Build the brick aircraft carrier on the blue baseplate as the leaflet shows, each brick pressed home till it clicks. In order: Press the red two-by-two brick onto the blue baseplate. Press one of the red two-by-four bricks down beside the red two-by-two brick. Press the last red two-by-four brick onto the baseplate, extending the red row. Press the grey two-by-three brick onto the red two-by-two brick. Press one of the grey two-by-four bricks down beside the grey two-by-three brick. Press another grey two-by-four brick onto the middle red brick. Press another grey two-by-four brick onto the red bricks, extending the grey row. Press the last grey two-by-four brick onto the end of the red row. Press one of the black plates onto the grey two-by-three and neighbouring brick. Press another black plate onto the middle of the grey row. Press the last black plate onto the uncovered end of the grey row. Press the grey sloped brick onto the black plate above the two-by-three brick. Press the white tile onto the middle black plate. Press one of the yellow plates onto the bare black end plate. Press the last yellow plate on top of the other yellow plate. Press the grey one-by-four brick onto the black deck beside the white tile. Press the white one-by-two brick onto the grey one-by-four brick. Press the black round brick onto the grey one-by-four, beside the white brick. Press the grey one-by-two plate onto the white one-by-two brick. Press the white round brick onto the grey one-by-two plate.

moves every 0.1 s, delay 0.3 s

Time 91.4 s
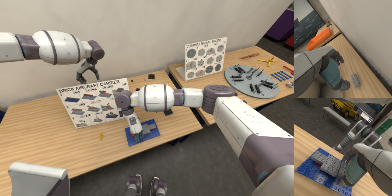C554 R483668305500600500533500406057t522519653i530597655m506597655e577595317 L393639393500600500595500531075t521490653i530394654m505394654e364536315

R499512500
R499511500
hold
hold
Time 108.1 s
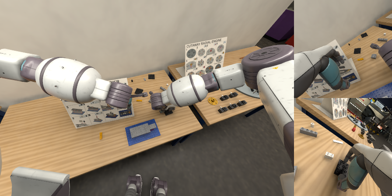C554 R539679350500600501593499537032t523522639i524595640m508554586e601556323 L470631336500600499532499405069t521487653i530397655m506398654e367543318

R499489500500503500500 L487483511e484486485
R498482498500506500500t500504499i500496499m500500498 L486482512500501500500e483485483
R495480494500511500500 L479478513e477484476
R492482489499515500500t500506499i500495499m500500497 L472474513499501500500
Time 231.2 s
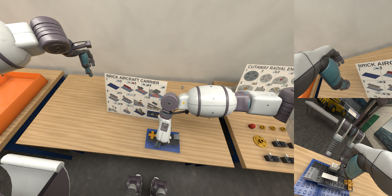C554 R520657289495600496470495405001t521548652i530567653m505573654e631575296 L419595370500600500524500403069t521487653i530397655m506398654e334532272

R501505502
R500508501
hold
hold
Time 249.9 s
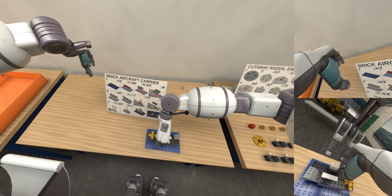C554 R520658289495600496470494405006t522544652i530568654m505574655e631577295 L419595370500600500524500403069t521487653i530397655m506398654e334532272

R500478500i500504501m501501500e503487503
R500481500t500496501i500504501m500503500
R500486500t500493501i500506501m500506501
R500492500t500490500i500509500m500509500
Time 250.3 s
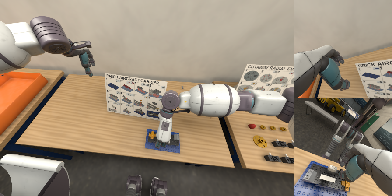C554 R520650289495600496470495405017t521540653i530577654m506578654e632573296 L419595370500600500524500403069t521487653i530397655m506398654e334532272

Rt500493500
Ri500504500
Rm500501500
hold
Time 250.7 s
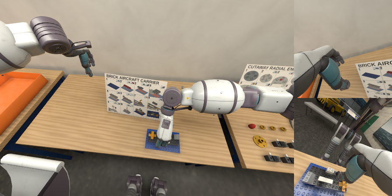C554 R520646289495600496470495405034t521531653i530585654m506585654e633570296 L419595370500600500524500403069t521487653i530397655m506398654e334532272

Rt500495501i499506502m500495497
Rt500482503i497520503m501480484
Rt500469501i494530501m502472464
Rt501466498i493535496m502476452
Rt501472496i495525495m502488457
Rm501496479
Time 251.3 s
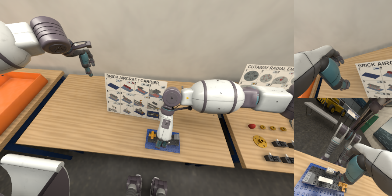C554 R520646289495600496470495405046t521520656i528599658m506573645e633571296 L419595370500600500524500403069t521487653i530397655m506398654e334532272

Ri499504499m500497491
Rm500499495
R500499501t500506501i500498500
R504495505t500510501i500495501
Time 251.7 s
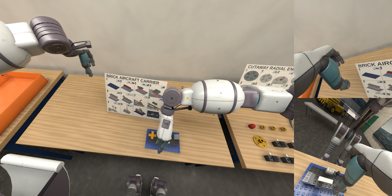C554 R520646289495600496470495405085t522487652i522630653m508555598e633571296 L419595370500600500524500403069t521487653i530397655m506398654e334532272

R509491511500501500500t499512501i499493501
R518492520500504500500t499511500i499494500
R526496528500508500500t499511500i499494499
R532501535500511500500t500511500i500496498
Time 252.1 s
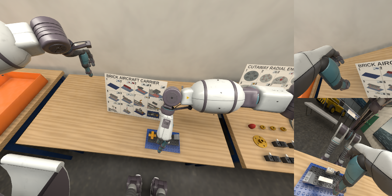C554 R521645290495600496470495405074t522494653i522622655m508554593e634569295 L419595370500600500524500403069t521487653i530397655m506398654e334532272

R534503538501512499500t500510500
R534505540501514499500t501510495i500496499e517490482
R534507540501515499500t502511487i500493500
R534508540501516499500t502510484i500490497
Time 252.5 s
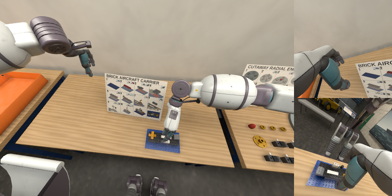C554 R533644303494600497458494410056t521507653i521612655m508554593e642565287 L419595370500600500524500403069t521487653i530397655m506398654e334532272

R533509540500517499500i501489491
R532509541501517499500t501506491i502490486
R530510542501518499500t501507495i503491484
R527510544501519498500t500508497i502491489e502498497
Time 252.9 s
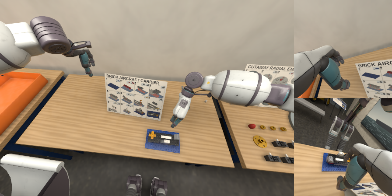C554 R547646320495600498438495421037t523521640i521603653m508554593e648563280 L419595370500600500524500403069t521487653i530397655m506398654e334532271

R525511545501519498500t500506499i502491495e500499501
R523511546501519499500t500506500i502490499e498502503
R522513546501519499500i501494500
R520511547501519499500t500502500i500496500
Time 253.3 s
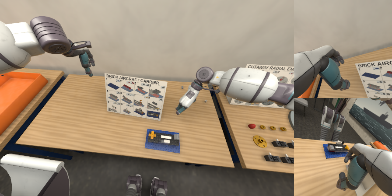C554 R560651339496600499419496441023t524529633i525590636m508554593e649563279 L419595370500600500524500403069t521487653i530397655m506398654e334532272

R518512547501518499500
R515513549501518498500t500501500
R513513550501518498500t500498499i500498499
R511514550500517499500t501502499i501495498m500500498
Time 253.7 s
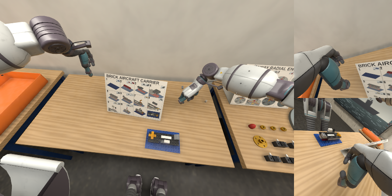C554 R569655359497600500406497466015t524533634i526582636m508554593e646566282 L419594370500600500524500403069t521487653i530397655m506398654e334532271

R511514550500517499500t500501500i500500499m500501500
R510515550501516499500t500502499i500498499m500500499
R509516549501514499500t500501500i500503501m500500501e473508525
R509517548501513498500
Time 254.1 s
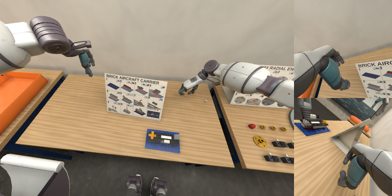C554 R575661380498600499400498491013t524534633i526579634m508554592e638570291 L419595370500600500524500403069t521487653i530397655m506398654e334532271

R508517546501512498500t500500501
R506520538501509499500
R504520530501506499500
R502518519
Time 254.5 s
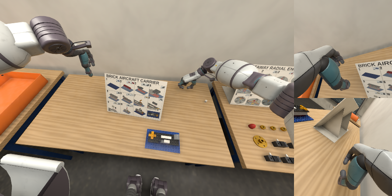C554 R580667401499600499401499512012t524535633i526581635m508554592e624575302 L419595370500600500524500403069t521487653i530397655m506398654e334532272

R500516509
R499511502
R499503500501500499500
hold
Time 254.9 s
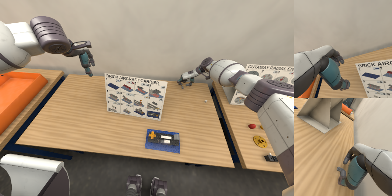C554 R582675412499600499402499520013t524535633i526582635m508554593e612580309 L419595370500600500524500403069t521487653i530397655m506398654e334532271

R499500500
R498501500
R496503498
R494506495
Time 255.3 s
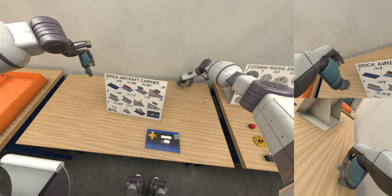C554 R582677412500600500402500520013t524535633i526582635m508554593e612580309 L419595370500600500524500403069t521487653i530397655m506398654e334532272

R495509496
R499509499
R500507500
R500505500
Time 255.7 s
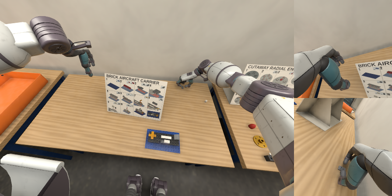C554 R580679411500600500402500520013t524535633i526582635m508554593e612581308 L419595370500600500524500403069t521487653i530397655m506398654e334532271

hold
R500501500
Rt500502500i500499500
Rt500505500i500496501
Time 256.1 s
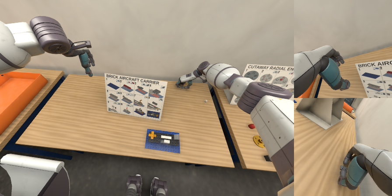C554 R580681411500600500402500520012t524535633i526582635m508554593e611583309 L419595370500600500524500403069t521487653i530397655m506398654e334532271

hold
Ri500496501
Ri501495500
R501502500i501495500
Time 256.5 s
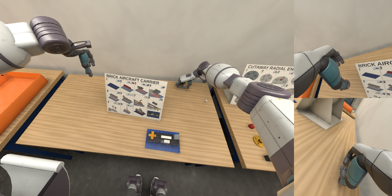C554 R580681411499600500402499520007t524539633i526579635m508554593e611583309 L419595370500600500524500403069t521487653i530397655m506398654e334532272

Rt500502500i501495500
Rt500503500i500496501
Rt500504500i500496501
Rt500501499i500499500
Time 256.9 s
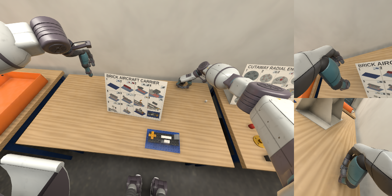C554 R580682411499600500402500520003t524540633i527573635m508554593e610583309 L419595370500600500524500403069t521487653i530397655m506398654e334532272

Rt500502498i500498498m500500497
Rm500500496
Rt500504498i500496498
Rm500500496
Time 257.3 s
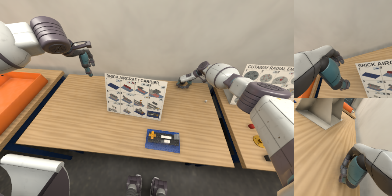C554 R580682411500600500402500520002t524541633i527572635m508554592e610583309 L419595370500600500524500403069t521487653i530397655m506398654e334532272

Ri501496499
Rt501505499i501495499m500500497
hold
Rt501506498i501494498m500500497
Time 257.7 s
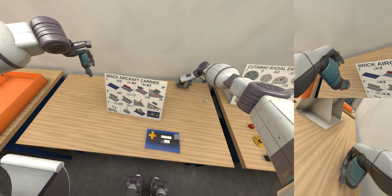C554 R580682411500600500402500520002t524541633i527572635m509554587e610583309 L419595370500600500524500403069t521487653i530397655m506398654e334532272

hold
Rt501507497i501493497m500500497
R501501500m500501497
R501500500
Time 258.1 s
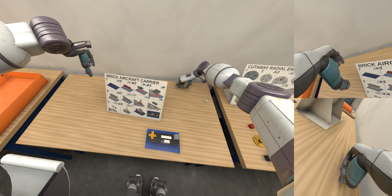C554 R580681411500600500402500520001t524541633i527572635m509554584e610583309 L419595370500600500524500403069t521487653i530397655m506398654e334532272

R501499500t501508497m500501497
R500496500
R499489499500499500500
R498481496500497500500
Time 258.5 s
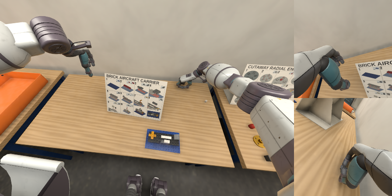C554 R580681411500600500402500520002t524541633i527572636m509555581e611583309 L419595370500600500524500403069t521487653i530397655m506398654e334532271

R495475488500493500500
R492471479499488500500
R487472469499485500500
R483475461498483500500
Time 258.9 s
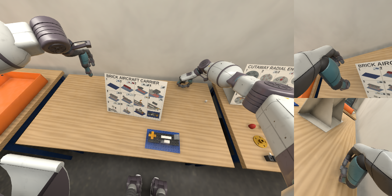C554 R579674409500600500401500515002t524542633i527572636m509556579e617578307 L419595369500600500524500403069t521487653i530397655m506398654e334532271

R481480456498483500500
R480483454498483500500
R480485453498484499500
R480487453498484499500
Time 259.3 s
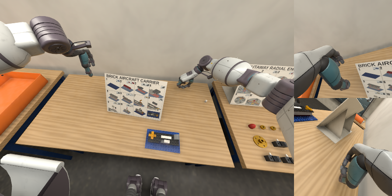C554 R573663393502600500400501491002t524542633i527572636m509556579e628571300 L419595370500600500524500403069t521487653i530397655m506398654e334532271

R480490452498485500500e514489489
R479491452498485500500
R479491452498485500500
R479493452498485500500
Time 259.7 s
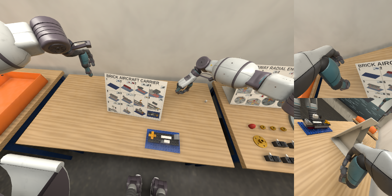C554 R565658373504600499405503469002t524542633i527572636m509556579e636566294 L419595370500600500524500403069t521487653i530397655m506398654e334532272

R479494452498485499500t501507497i501492496m500500499
R479494452498485499500
R479495451498485499500
R479496451499485499500
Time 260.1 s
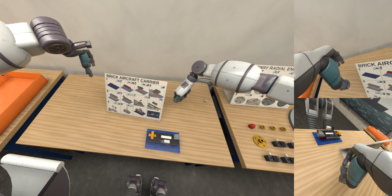C554 R556655353505600500414504449002t524542633i527572636m509556579e641564290 L419595370500600500524500403069t521487653i530397655m506398654e334532272

R479497451499485500500e501497500
R479497451498485500500
R479497452499484499500
R479498452499484499500
